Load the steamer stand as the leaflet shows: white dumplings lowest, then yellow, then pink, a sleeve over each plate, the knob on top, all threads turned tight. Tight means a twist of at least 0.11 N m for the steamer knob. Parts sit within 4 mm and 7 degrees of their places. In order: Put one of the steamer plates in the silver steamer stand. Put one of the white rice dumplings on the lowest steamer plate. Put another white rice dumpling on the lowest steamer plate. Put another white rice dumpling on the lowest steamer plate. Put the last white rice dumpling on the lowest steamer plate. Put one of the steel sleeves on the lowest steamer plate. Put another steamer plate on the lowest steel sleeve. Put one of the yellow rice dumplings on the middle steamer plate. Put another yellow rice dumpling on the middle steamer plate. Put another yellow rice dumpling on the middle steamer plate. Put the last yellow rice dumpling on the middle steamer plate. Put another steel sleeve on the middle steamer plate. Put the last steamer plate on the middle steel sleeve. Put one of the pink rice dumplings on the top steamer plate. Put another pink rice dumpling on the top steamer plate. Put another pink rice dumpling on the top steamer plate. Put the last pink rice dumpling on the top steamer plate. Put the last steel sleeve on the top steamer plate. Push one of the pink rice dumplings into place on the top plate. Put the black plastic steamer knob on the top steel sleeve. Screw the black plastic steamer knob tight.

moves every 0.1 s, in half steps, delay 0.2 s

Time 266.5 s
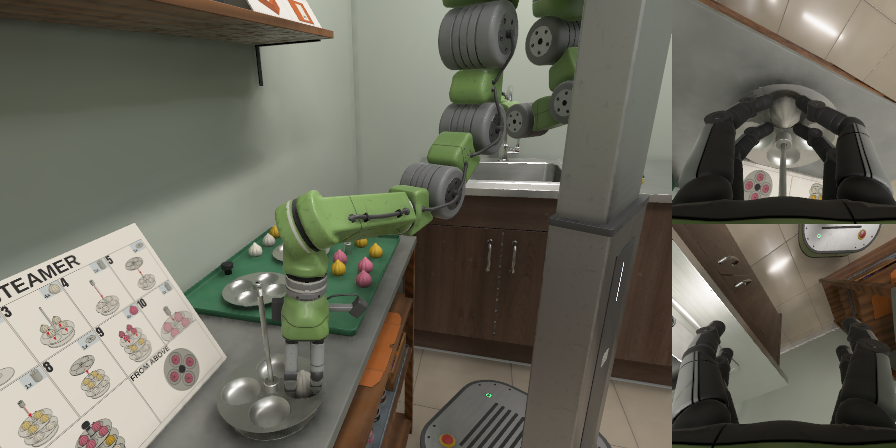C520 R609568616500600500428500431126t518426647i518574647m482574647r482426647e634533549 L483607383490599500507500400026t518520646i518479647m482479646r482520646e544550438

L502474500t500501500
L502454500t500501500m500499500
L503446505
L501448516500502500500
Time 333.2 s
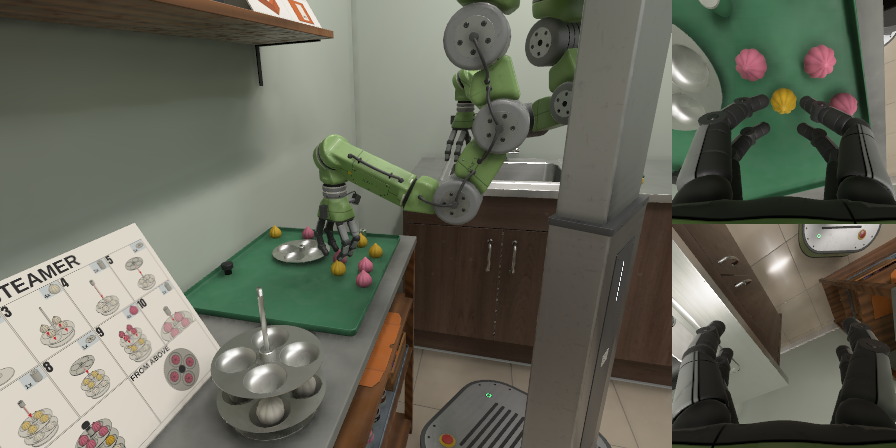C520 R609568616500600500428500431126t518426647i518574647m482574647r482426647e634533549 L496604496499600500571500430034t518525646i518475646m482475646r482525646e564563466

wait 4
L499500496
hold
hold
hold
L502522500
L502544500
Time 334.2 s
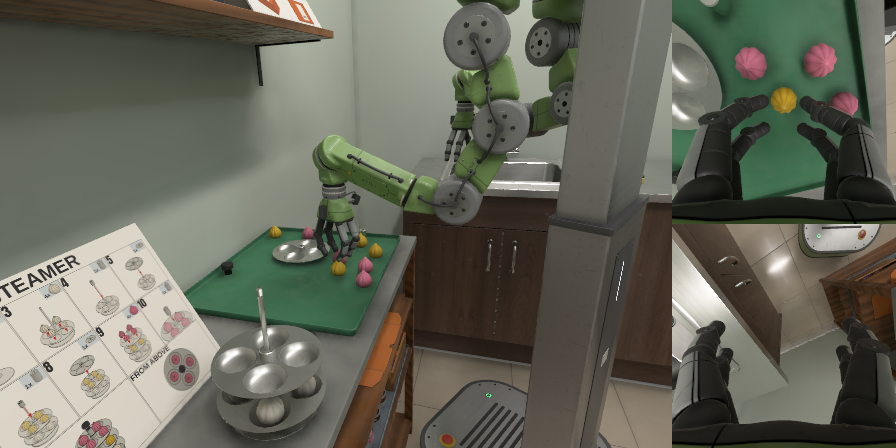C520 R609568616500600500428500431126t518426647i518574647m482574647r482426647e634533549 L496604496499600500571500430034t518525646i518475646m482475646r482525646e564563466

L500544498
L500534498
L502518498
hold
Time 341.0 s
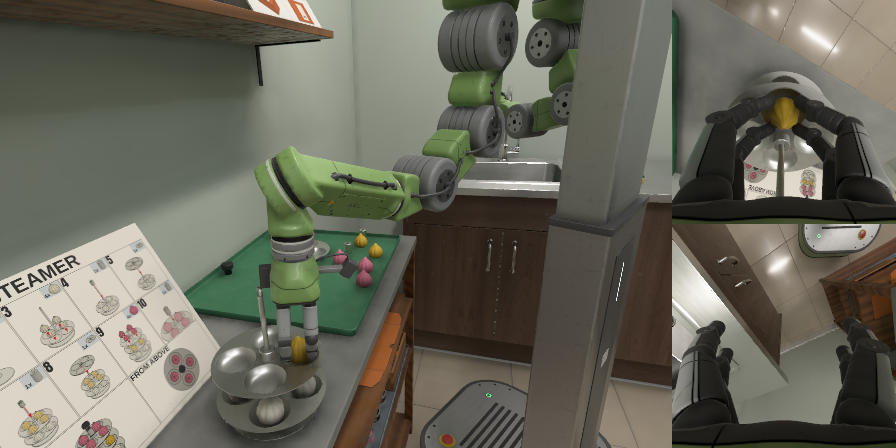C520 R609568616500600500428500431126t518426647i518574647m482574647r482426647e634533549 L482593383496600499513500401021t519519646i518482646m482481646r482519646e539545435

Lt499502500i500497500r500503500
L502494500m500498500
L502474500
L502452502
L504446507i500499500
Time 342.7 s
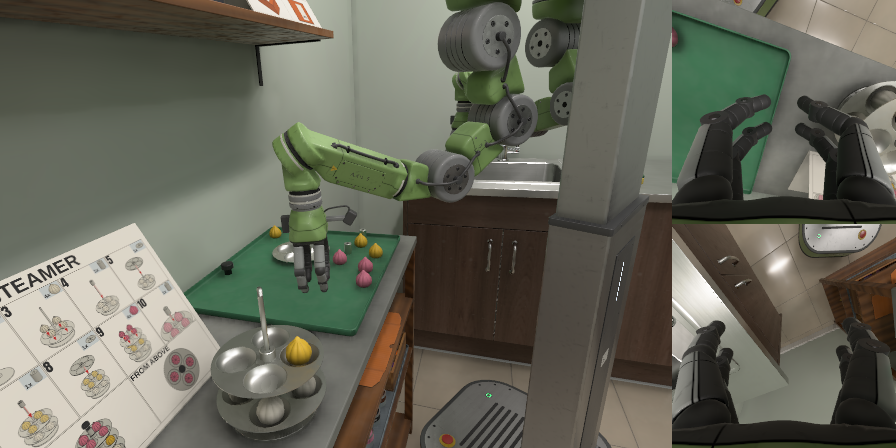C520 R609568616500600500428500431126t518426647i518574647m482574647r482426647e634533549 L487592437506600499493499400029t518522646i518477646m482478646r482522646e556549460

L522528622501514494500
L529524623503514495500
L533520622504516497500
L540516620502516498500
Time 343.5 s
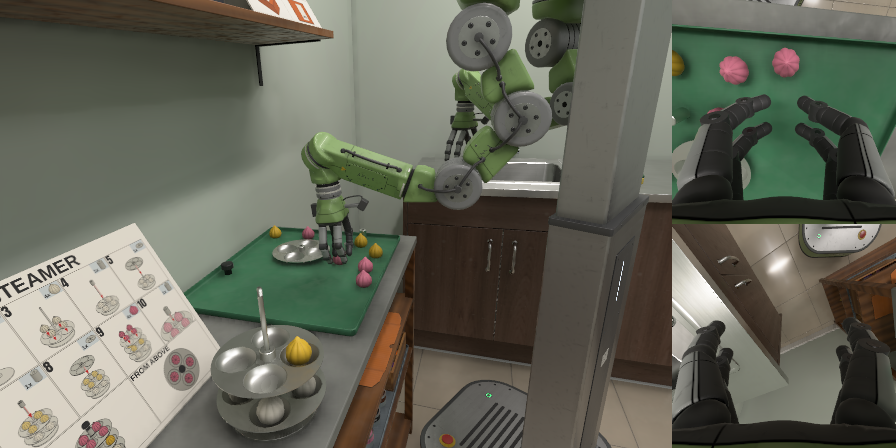C520 R609568616500600500428500431126t518426647i518574647m482574647r482426647e634533549 L500601490510599496470499405029t518522646i518477646m482478646r482522646e564556465

L574498604506520509500
L575498587508518509500
L568500566507516507500
L545508540505512505500
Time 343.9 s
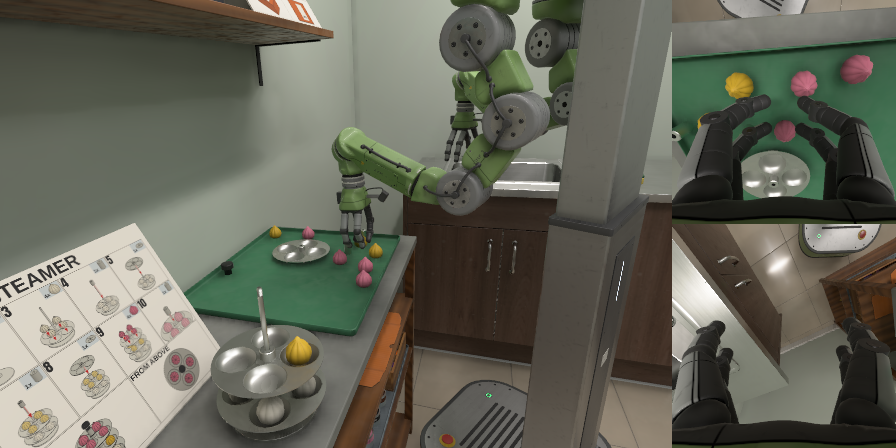C520 R609568616500600500428500431126t518426647i518574647m482574647r482426647e634533549 L517602515503600497455499411029t518522646i518477646m482478646r482522646e568559464

L522516520505506503500
L509512506
Le503478495
hold
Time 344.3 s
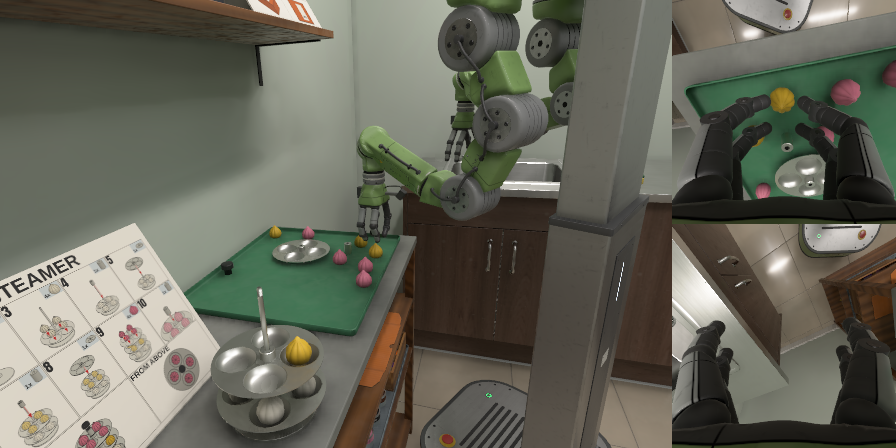C520 R609568616500600500428500431126t518426647i518574647m482574647r482426647e634533549 L523604521499600500451499413029t518522646i518477646m482478646r482522646e569561463

hold
hold
hold
hold
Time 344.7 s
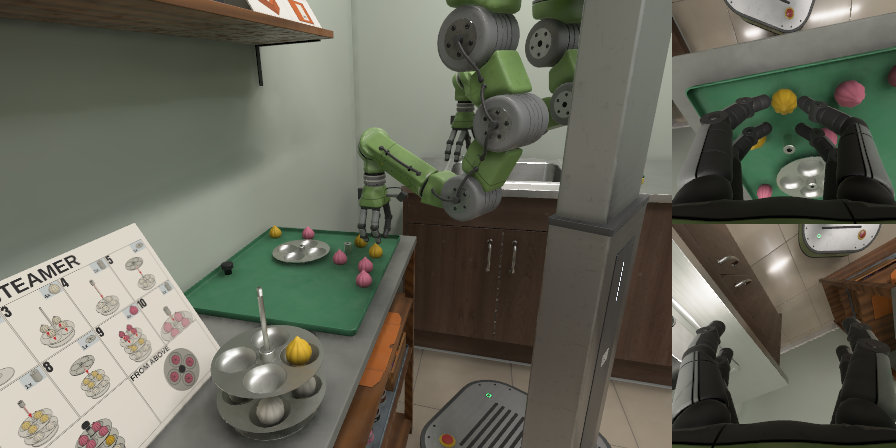C520 R609568616500600500428500431126t518426647i518574647m482574647r482426647e634533549 L523604521500600500451500413029t518522646i518477646m482478646r482522646e570561463

hold
hold
L499500496
Le502480500
Le500480498
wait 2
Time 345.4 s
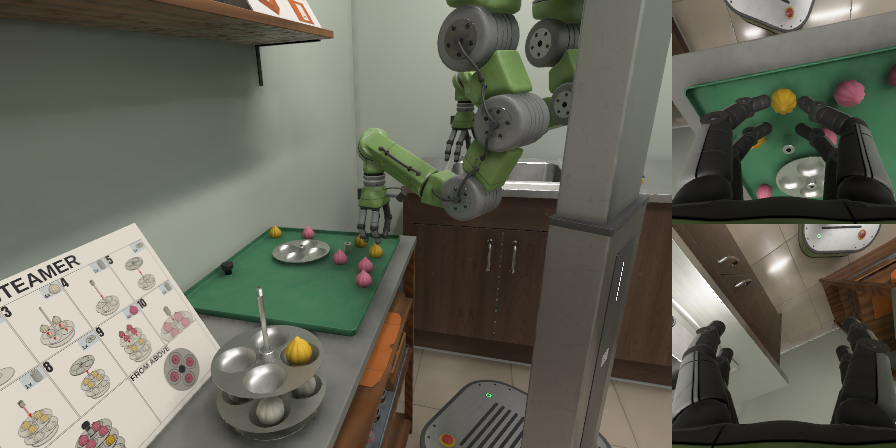C520 R609568616500600500428500431126t518426647i518574647m482574647r482426647e634533549 L523604521500600500451500413029t518522646i518477646m482478646r482522646e570559462

L500520500t500503500i500498500m500497500r500503500
L500542500
L502544498
L502534498
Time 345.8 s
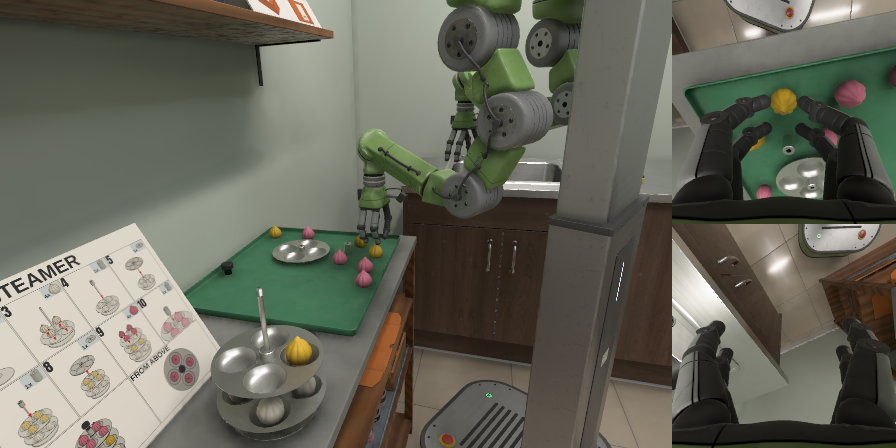C520 R609568616500600500428500431126t518426647i518574647m482574647r482426647e634533549 L523607521500600500451500413031t518523646i518477646m482477646r482523646e570560462

L502518498
hold
hold
hold
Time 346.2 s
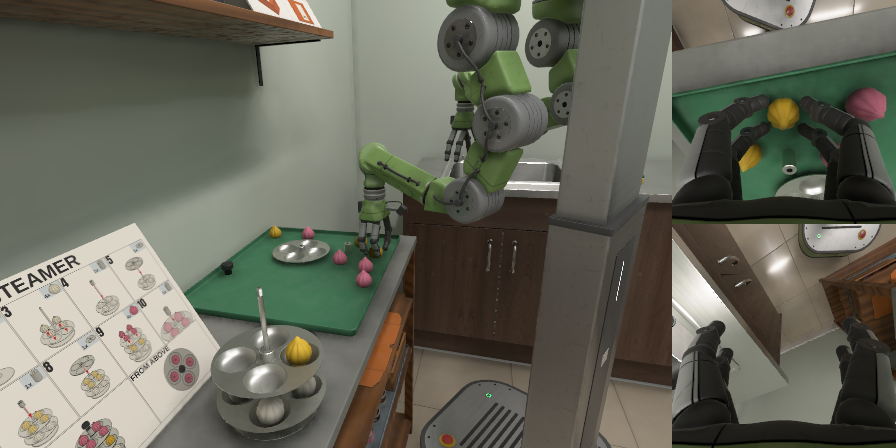C520 R609568616500600500428500431126t518426647i518574647m482574647r482426647e634533549 L523613521500600500451500413034t518525646i518476646m482475646r482525646e571562461

hold
Lt500496500i500505500m500505500r500495500
Lt500490500i500510500m500511500r500490500
Lt500489500i500511500m500512500r500489500
Lt500489500i500510500m500511500r500489500
Lt500501499i500502498m500502498r500498498
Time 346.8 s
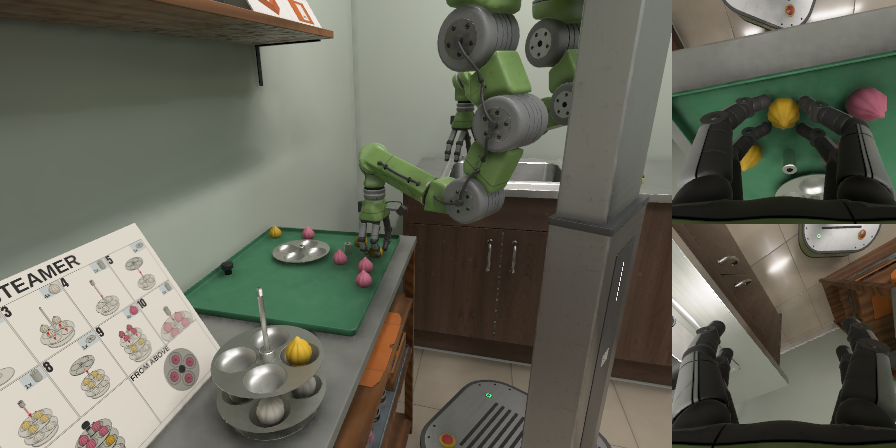C520 R609568616500600500428500431126t518426647i518574647m482574647r482426647e634533549 L523613521500600500451500413022t518519646i518481646m482481647r482520646e571562461

Lt500500498i500504497m500505497r500496497
L500490500
L500464500t500498499i500503499m500503498
L500448498r500496499
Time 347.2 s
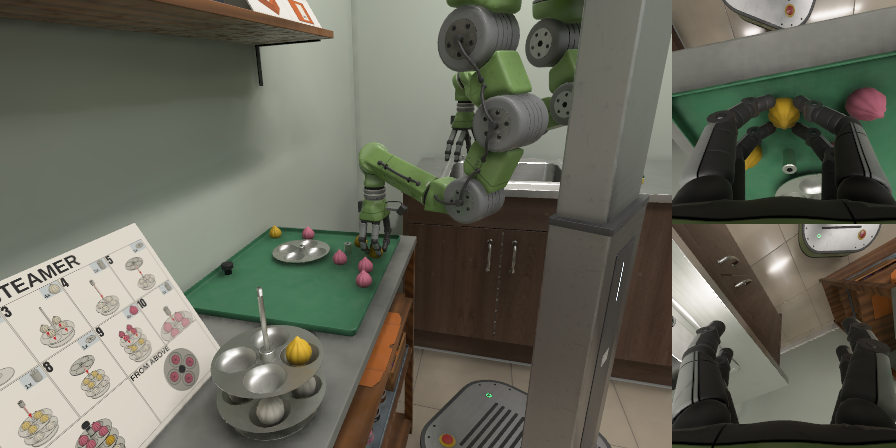C520 R609568616500600500428500431126t518426647i518574647m482574647r482426647e634533549 L523613521500600500451500413019t518518646i518483646m482483646r482518646e570561461

L499444494500502498500i500502500
L483454487498508498500i500502499m500503499
L460472473497518496500i500503499
L438488455497530495500
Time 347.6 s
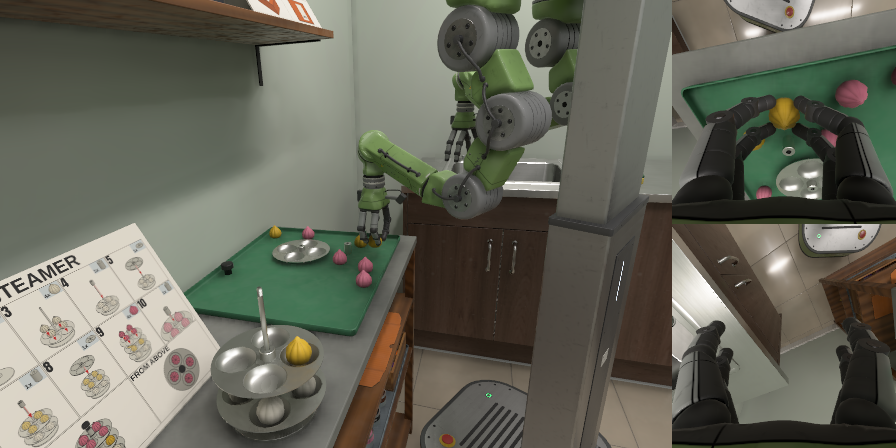C520 R609568616500600500428500431126t518426647i518574647m482574647r482426647e634533549 L522602520500600500449500414019t518518646i518483646m482483645r482518646e569558463

L420496435495540495500
L414498419495546497500
L421498410496550499500
L428496404498552500500
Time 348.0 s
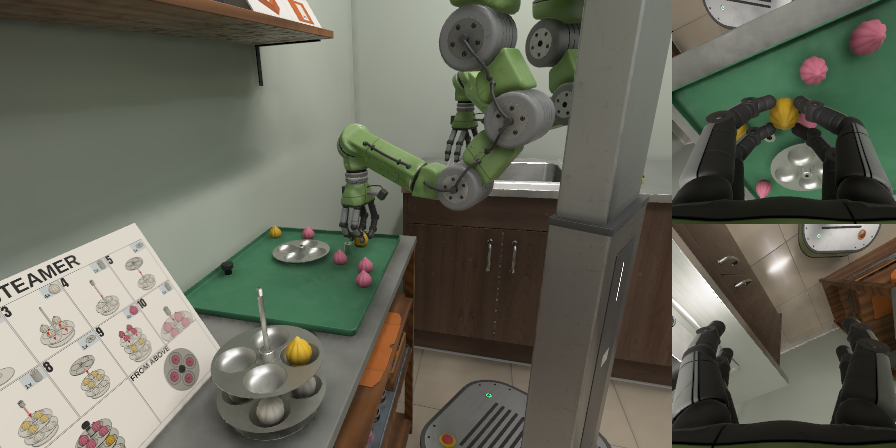C520 R609568616500600500428500431126t518426647i518574647m482574647r482426647e634533549 L507600509504600497430501429019t518518646i518483646m482483645r482518646e564554466

L433492399498554500500
L438488396498554502500
L442486393499554504500
L446486393501556504500
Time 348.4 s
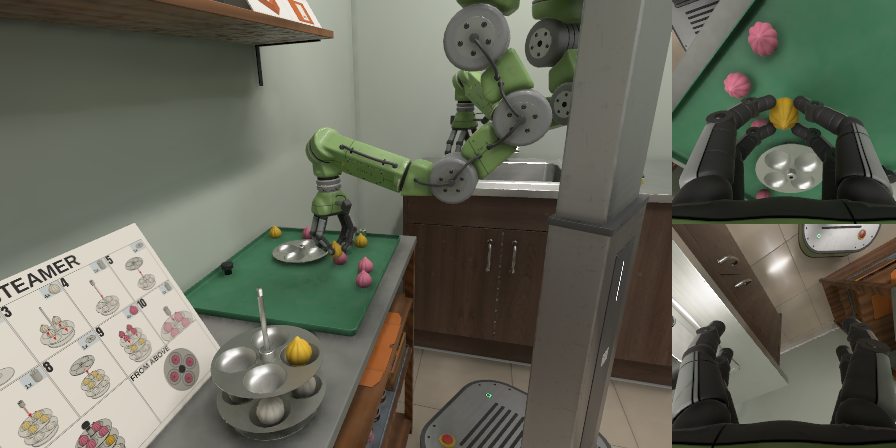C520 R609568616500600500428500431126t518426647i518574647m482574647r482426647e634533549 L491599488504600495408501462018t518518646i518483646m482483645r482517646e560550466

L447482390502556502500
L451480389502556502500
L453480389502556502500
L455478387504556501500
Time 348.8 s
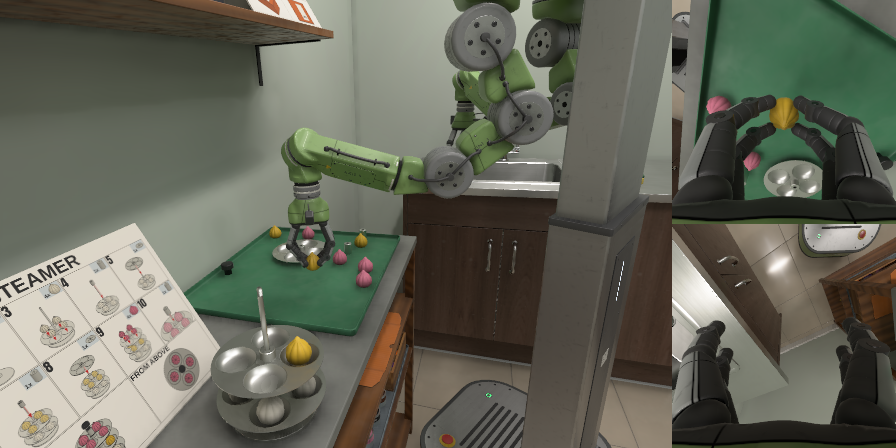C520 R609568616500600500428500431126t518426647i518574647m482574647r482426647e634533549 L479595464501600497400501502018t518517646i518483646m482483645r482517646e553546463

L455478387504556501500
L457478388502556500500
L459478388502556500500
L461478385502556500500
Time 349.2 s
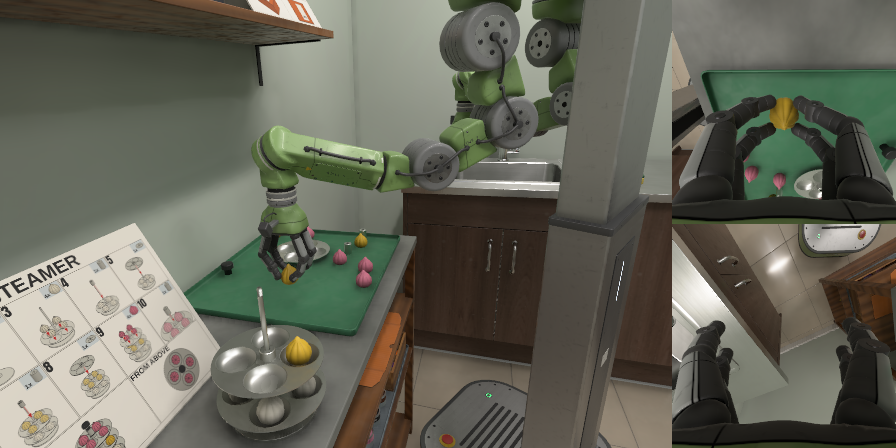C520 R609568616500600500428500431126t518426647i518574647m482574647r482426647e634533549 L469591440500600501410500543018t518517646i518484646m482483645r482517646e541539456

L463478387502556498500
L465478385502556498500
L469480384502556500500
L476482391500550500500
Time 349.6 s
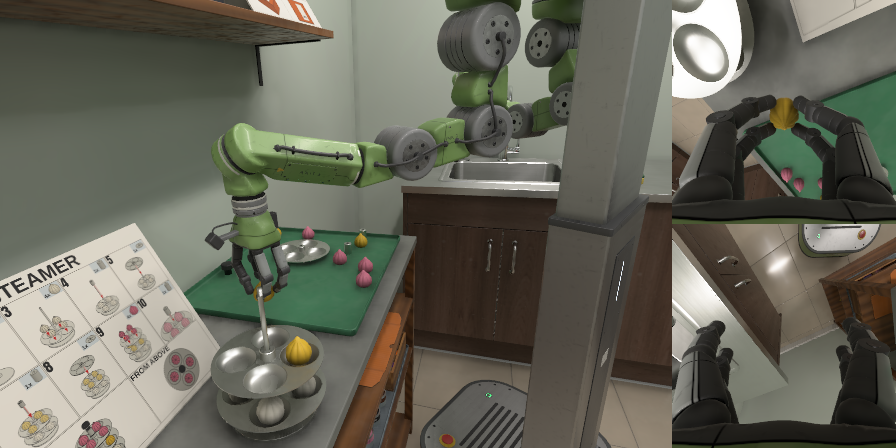C520 R609568616500600500428500431126t518426647i518574647m482574647r482426647e634533549 L459586412504600503440500580018t518517646i518484646m482483645r482517646e526529443

L487486403498544500500m500502500
L498492417498538502500
L509496425499532504500
L514502440497524505500m500503499
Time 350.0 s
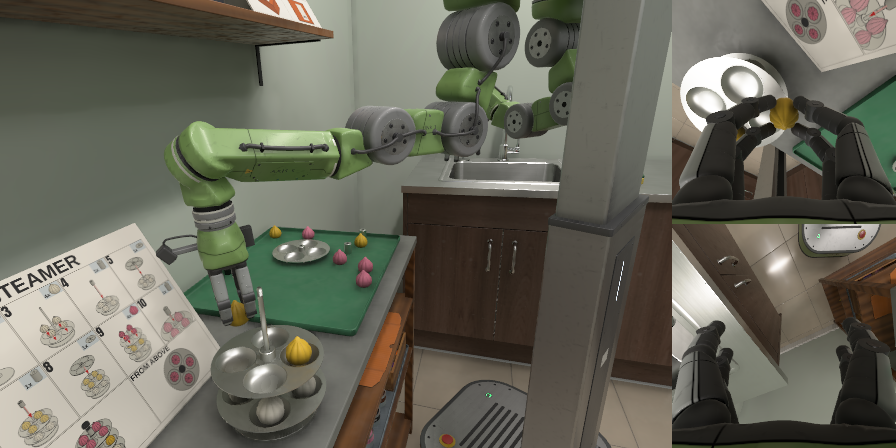C520 R609568616500600500428500431126t518426647i518574647m482574647r482426647e634533549 L456584392506600502467500594018t518517646i518484646m482483646r482517646e518520430

L511512465497514505500
L505512487498506502500
L504506497
hold
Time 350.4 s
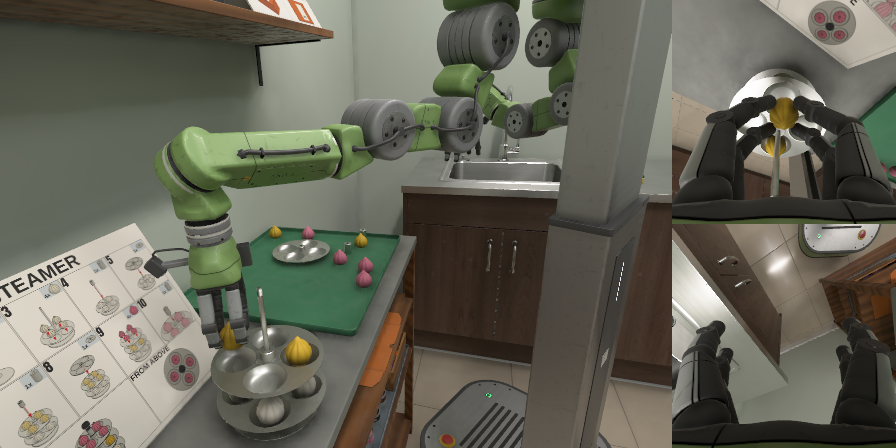C520 R609568616500600500428500431126t518426647i518574647m482574647r482426647e634533549 L458586381504600501482500598018t518517646i518484646m482483646r482517646e518520426

L502498502
hold
hold
hold
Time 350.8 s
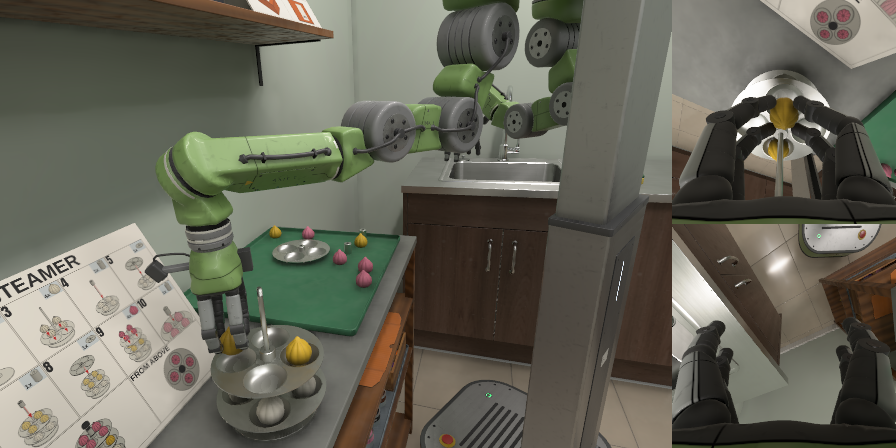C520 R609568616500600500428500431126t518426647i518574647m482574647r482426647e634533549 L458586381504600501482500598018t518517646i518484646m482483646r482517646e518520426

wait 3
L504496501
hold
L504498501
hold
hold
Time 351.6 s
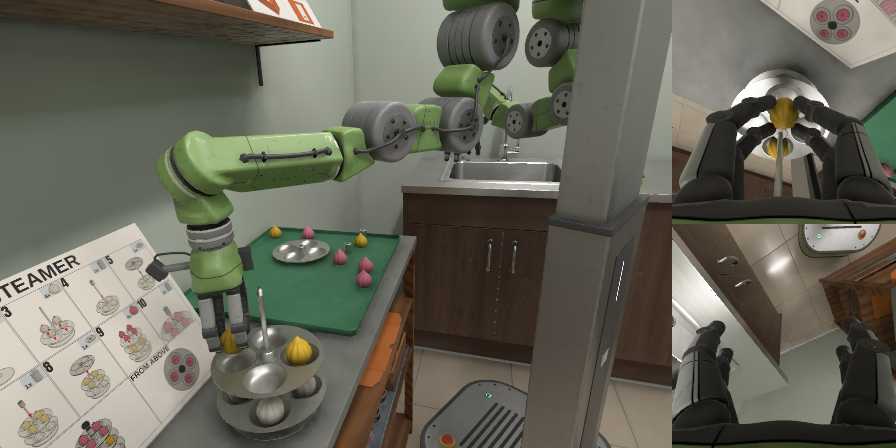C520 R609568616500600500428500431126t518426647i518574647m482574647r482426647e634533549 L458586381504600501482500598018t518517646i518484646m482483646r482517646e518520426

L502512500i501502499m501502499r501498499
L502528500i501501500m501501500r501499500
L504530499t500499500i501500500
L504522499t500500499m501500500r501500500
Lt500501500i501500500
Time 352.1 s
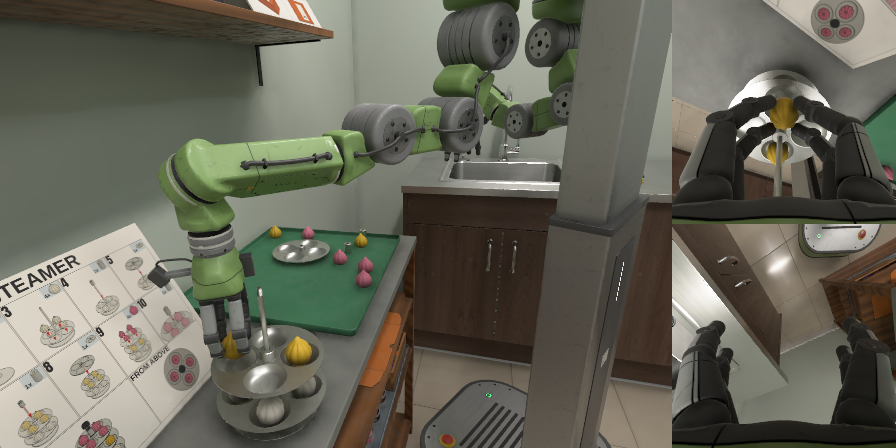C520 R609568616500600500428500431126t518426647i518574647m482574647r482426647e634533549 L458590381504600501482500598018t518517646i518483646m482483646r482517646e518522426

Li501500500
L502498500i501500500r501500500
Li500501500m500502500r500498500
hold
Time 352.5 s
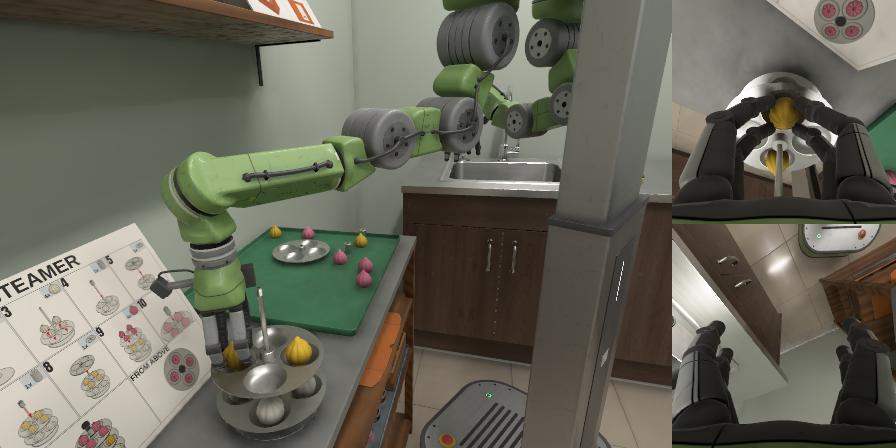C520 R609568616500600500428500431126t518426647i518574647m482574647r482426647e634533549 L458593381504600501482500598020t518518646i518483646m482482646r482518646e518523426

hold
Lt500501501i500499500m500500499r500501500
Lt500503501i500496501m500496500r500504500
Lt500504500i500494500m500494500r500506500
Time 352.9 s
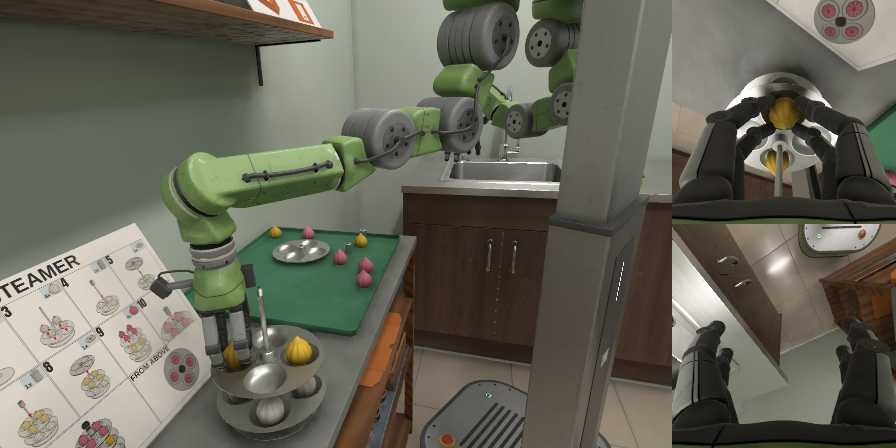C520 R609568616500600500428500431126t518426647i518574647m482574647r482426647e634533549 L458593381504600501482500598020t518519646i518483646m482483646r482518646e518523426

Lt500504500
Li500496500
L504494501
L504472501
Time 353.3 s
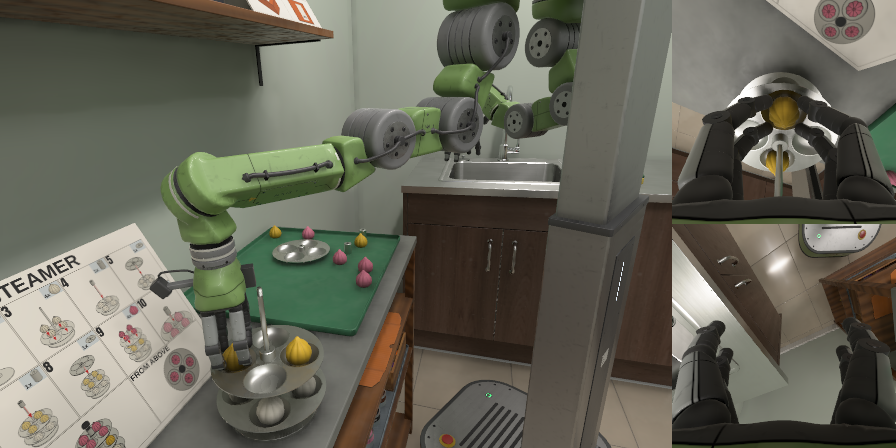C520 R609568616500600500428500431126t518426647i518574647m482574647r482426647e634533549 L458593381504600501482500598030t518523646i518478646m482477646r482523646e518523426

L502452502
L501444506
L499450516e497490507
L498466543501498496500e498502521
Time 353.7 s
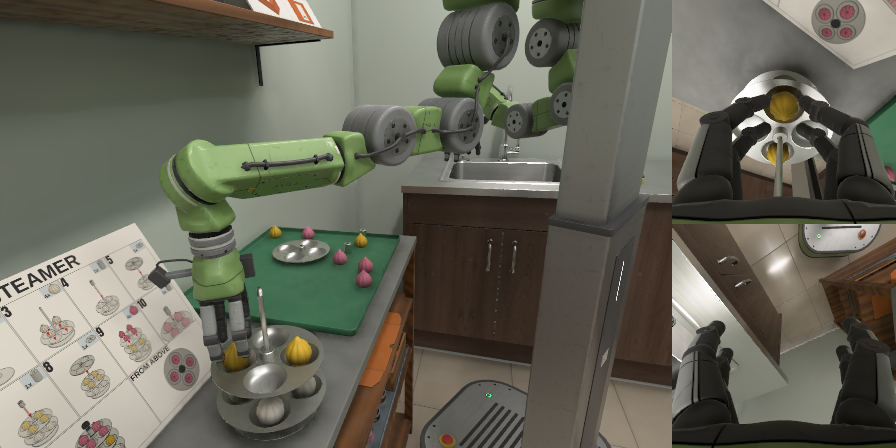C520 R609568616500600500428500431126t518426647i518574647m482574647r482426647e634533549 L458586381503600500482500598031t518523646i518477646m482477646r482524646e519520427

L498484570503496493500
L501496586503494493500
L508504592501492494500
L519508604501490496500
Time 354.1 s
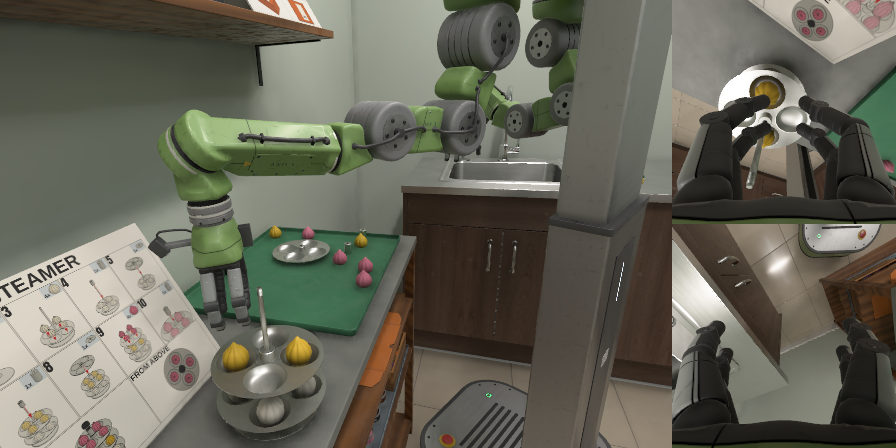C520 R609568616500600500428500431126t518426647i518574647m482574647r482426647e634533549 L457580393506600501480500598031t518523646i518477646m482477646r482524646e520521434

L528510617503488495500
L532512620503486495500
L534514620501486496500
L537516621503486495500
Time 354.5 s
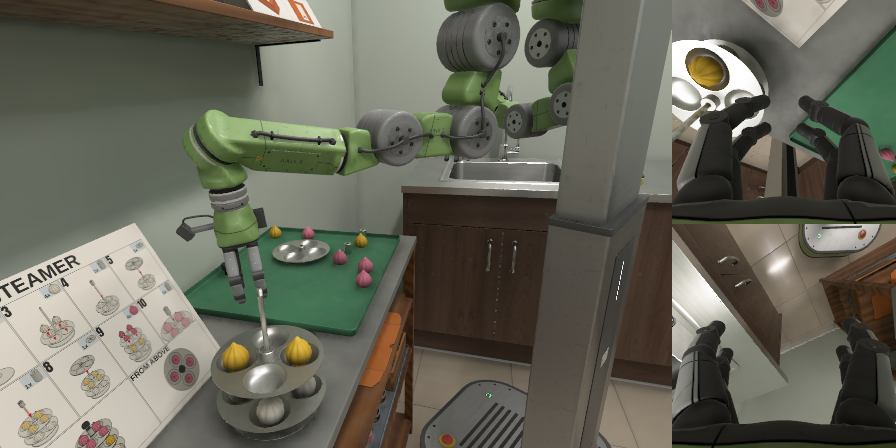C520 R609568616500600500428500431126t518426647i518574647m482574647r482426647e634533549 L462582420509600502471500596031t518523646i518477646m482477646r482524646e528527447

L537518621504484497500
L539518621504484497500
L540518620504486497500
L540516618504486497500
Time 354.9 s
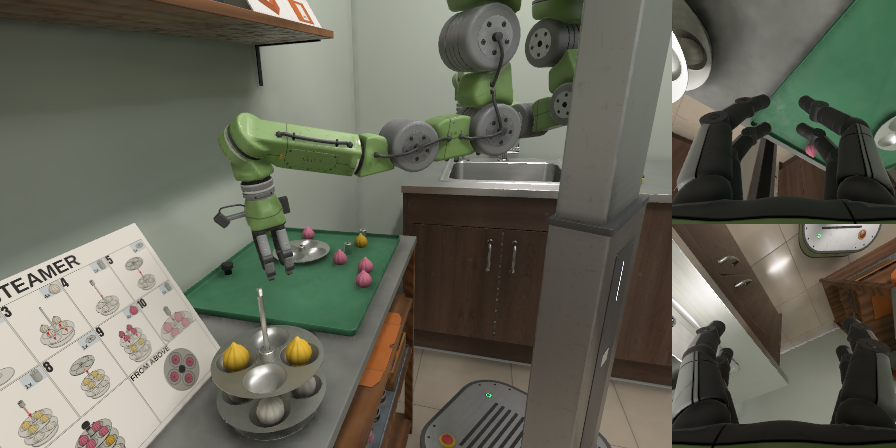C520 R609568616500600500428500431126t518426647i518574647m482574647r482426647e634533549 L470586447511599504460500592031t518523646i518477646m482477646r482524646e539533458

L540518618502484498500
L542518620502484498500
L544518618502484500500
L546516617502484502500
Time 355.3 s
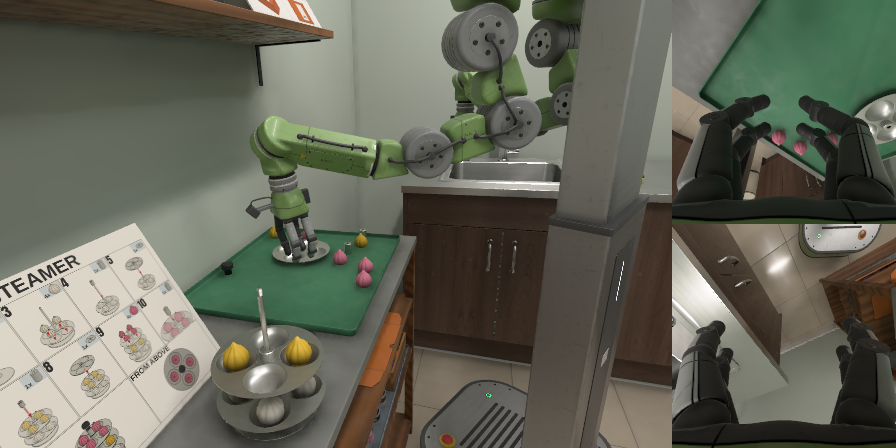C520 R609568616500600500428500431126t518426647i518574647m482574647r482426647e634533549 L479590473511599506450501587031t518523646i518477646m482477646r482524646e548538465

L548516617502486502500
L552518616500486502500
L553516614498484502500
L557516613499484504500
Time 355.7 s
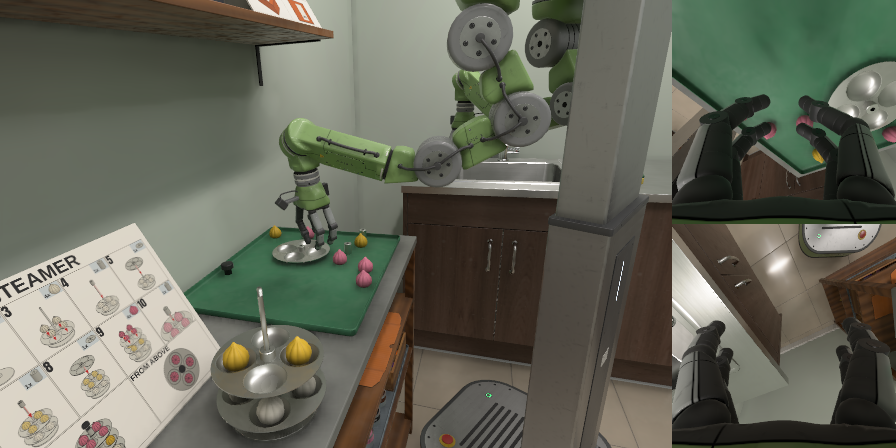C520 R609568616500600500428500431126t518426647i518574647m482574647r482426647e634533549 L488593496510599506442500581031t518523646i518477646m482477646r482524646e555545469

L561516610497484507500
L565516609497484507500
L564518607497486507500
L560520596495486505500
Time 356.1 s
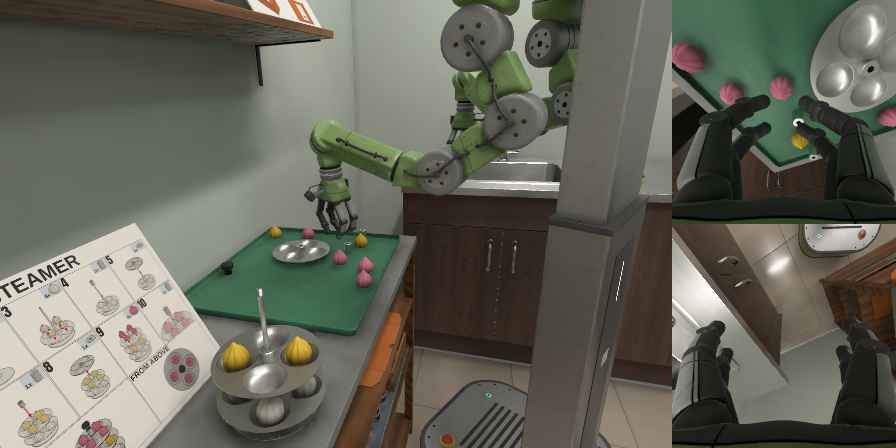C520 R609568616500600500428500431126t518426647i518574647m482574647r482426647e634533549 L500597520505600504433501574031t518523646i518477646m482477646r482524646e558550473

L551522582497488505500
L533522553499492504500
L515520524
L505514505
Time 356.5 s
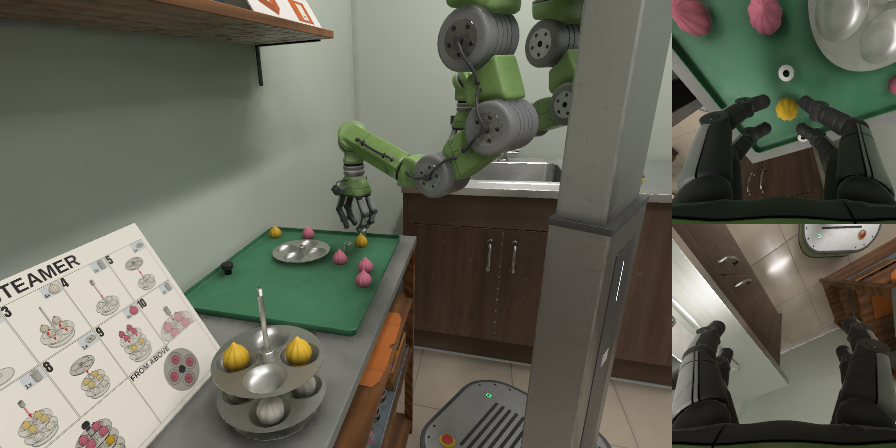C520 R609568617500600500428500431126t518426647i518574647m482574647r482426647e634533549 L513602541500600499425500567031t518523646i518477646m482477646r482524646e558552479

hold
hold
hold
hold
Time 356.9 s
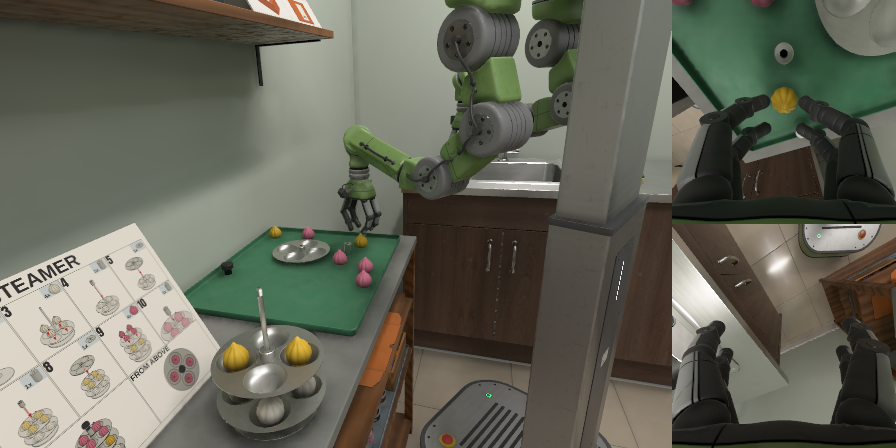C520 R609568616500600500428500431126t518426647i518574647m482574647r482426647e634533549 L513604541500600500425500566031t518523646i518477646m482477646r482524646e558553479

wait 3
L500498498
L499498496
L499500496
hold
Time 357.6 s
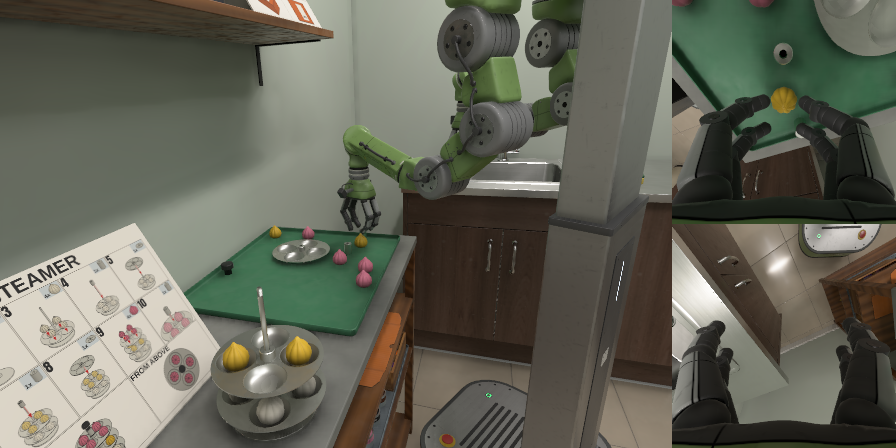C520 R609568616500600500428500431126t518426647i518574647m482574647r482426647e634533549 L513604541500600500425500567031t518523646i518477646m482477646r482524646e558553479

hold
L500498498
L500502498
L500520498
L502540498
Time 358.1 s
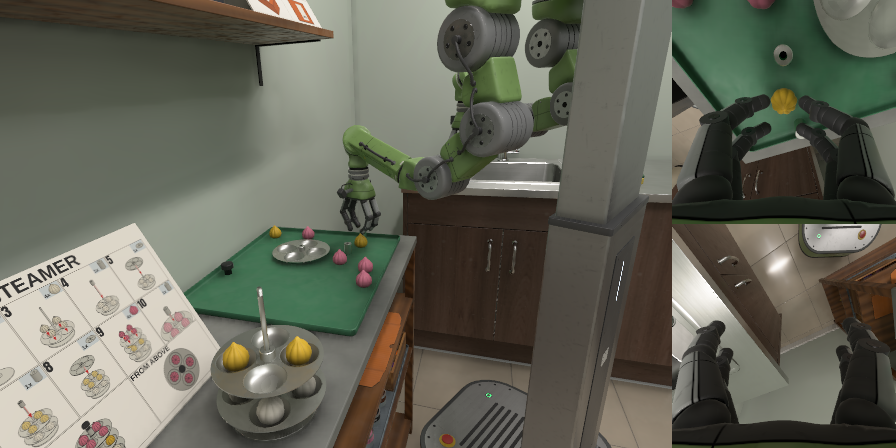C520 R609568616500600500428500431126t518426647i518574647m482574647r482426647e634533549 L513604541500600500425500567031t518523646i518477646m482477646r482524646e558553479

L502544498
L500534498
L502518498
hold
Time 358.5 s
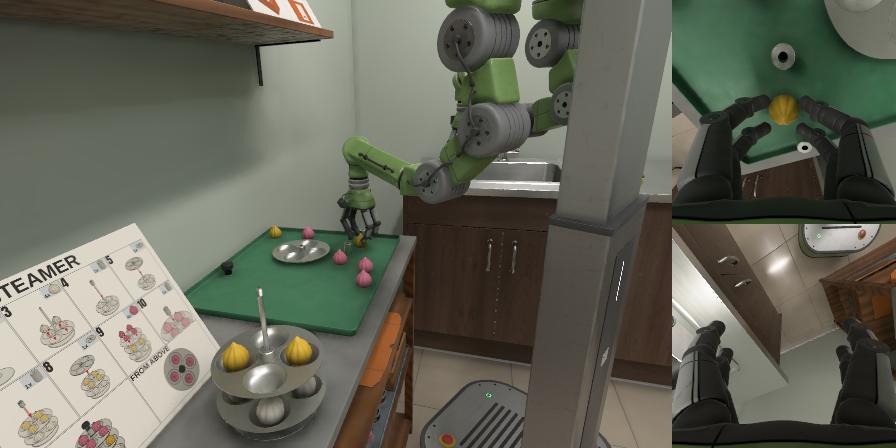C520 R609568616500600500428500431126t518426647i518574647m482574647r482426647e634533549 L513613541500600500425500567031t518523646i518477646m482477646r482524646e558556479

hold
hold
hold
Lt500495500i500505500m500505500r500495500
Lt500490500i500511500m500510500r500489500
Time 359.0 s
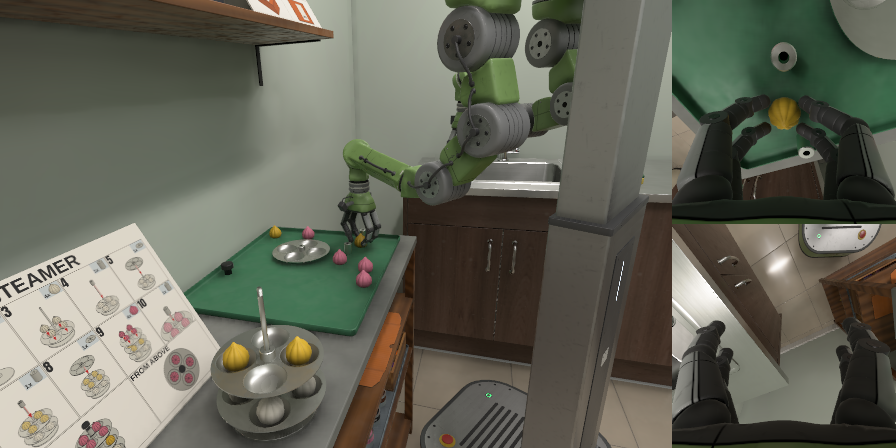C520 R609568616500600500428500431126t518426647i518574647m482574647r482426647e634533549 L513614541500600500425500567031t518523646i518477646m482477646r482524646e558556478

Lt500489500i500511500m500511500r500488500
Lt500499500i500501500m500502500r500498500
L500500498t500499498i500504497m500506497r500495497
hold
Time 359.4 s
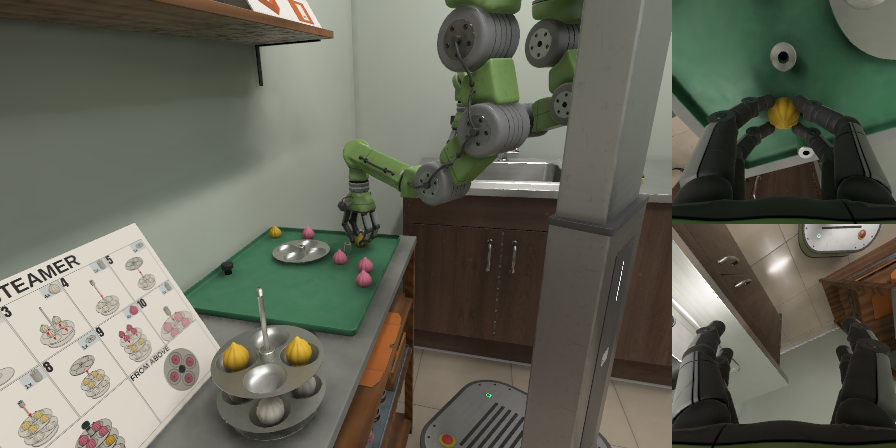C520 R609568616500600500428500431126t518426647i518574647m482574647r482426647e634533549 L513613541500600500425500567019t518517647i518482647m482482648r482518648e558556478

L500486498i500504498
L500460500t500499500i500501500m500502499r500498499
L501444496
L498442492
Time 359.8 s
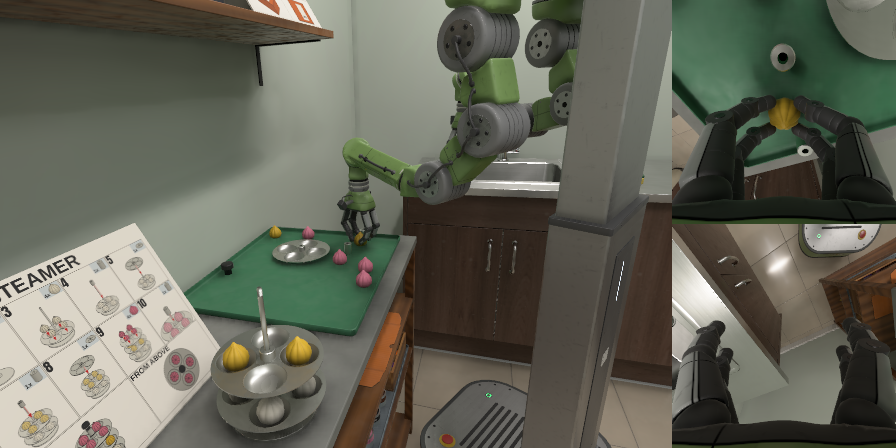C520 R609568616500600500428500431126t518426647i518574647m482574647r482426647e634533549 L513610541500600500425500567019t518518646i518483646m482483646r482518646e558555479

L489452474502496498500
L473468444503492495500t500498499i500502499m500503499r500497499
L459484416505488495500t500499499m500502499
L449492396507484495500t500498499m500503499
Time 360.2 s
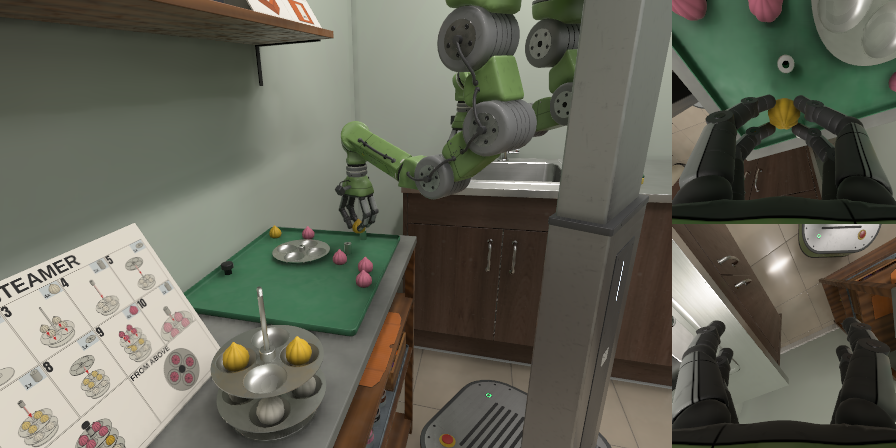C520 R609568617500600500428500431126t518426647i518574647m482574647r482426647e634533549 L510600535501600502423500564019t519518646i518483646m482482646r482518646e558552476

L446496384507484493500i500503499m500504499r500496499
L448496382507484495500
L450498382507482496500
L453498379505482497500
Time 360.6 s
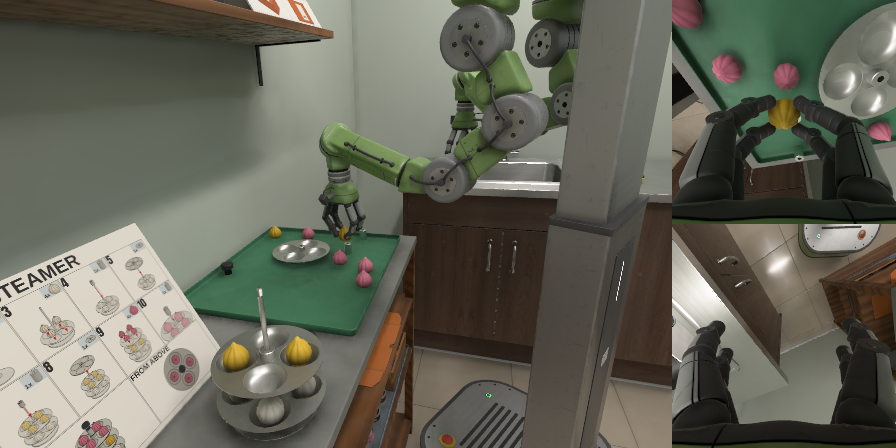C520 R609568616500600500428500431126t518426647i518574647m482574647r482426647e634533549 L499598511505599509416500555018t519517646i518483645m482483646r482517646e561552468

L461496377505484497500i500502500
L465494376504484497500
L470492373502482498500
L478488372502482498500i500502499
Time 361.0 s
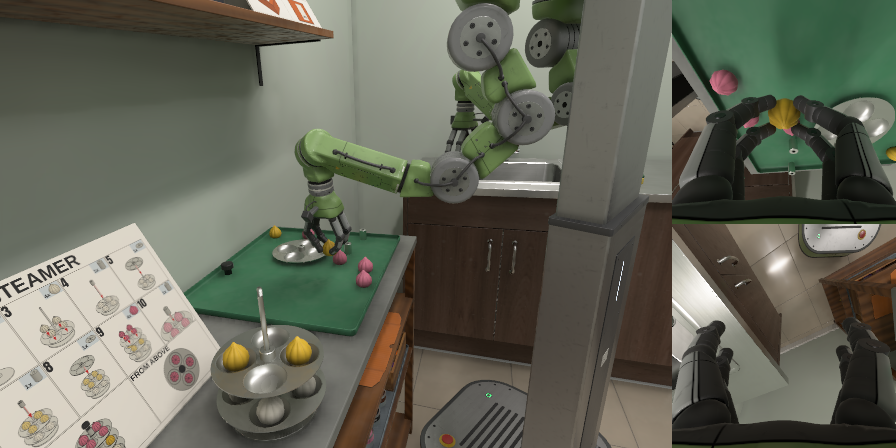C520 R609568616500600500428500431126t518426647i518574647m482574647r482426647e634533549 L489597485507599515410499543018t519517646i518483646m482483646r482517646e560550465

L487486372500484500500
L495484373498484500500
L503482373496484501500
L509480374496484501500
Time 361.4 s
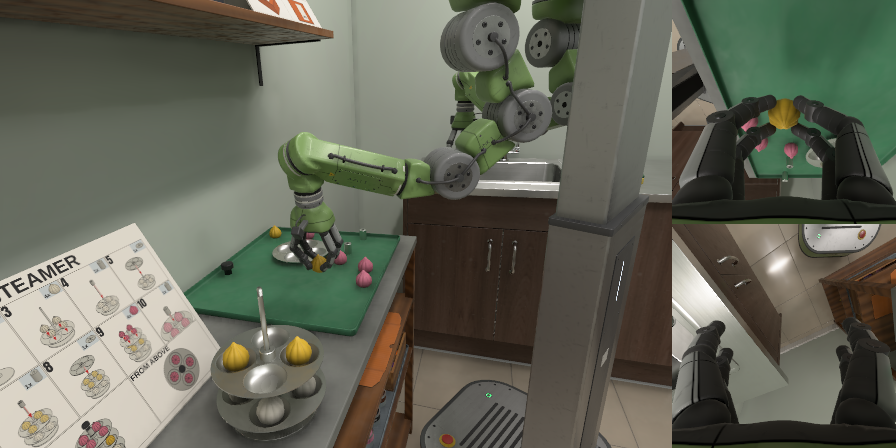C520 R609568616500600500428500431126t518426647i518574647m482574647r482426647e634533549 L486595457505598518405500531018t519517646i518484646m482483646r482517646e557547461

L513480373496484501500
L515478373494484501500
L517478372494486499500
L518478374494486499500
